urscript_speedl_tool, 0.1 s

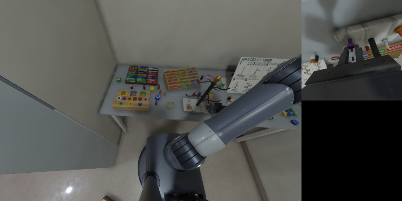R 455 681 380, -1 76 64, -100 0 -2, 21. Base. Camera 742, 0 84 54, 100 0 0

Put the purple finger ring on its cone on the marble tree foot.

speedl(in_tool([0.043, 0.003, 0.047, 0.00, 0.00, 0.00]), a=5)
rq_move(219)
set_base([0.000, 0.000, 0.00])
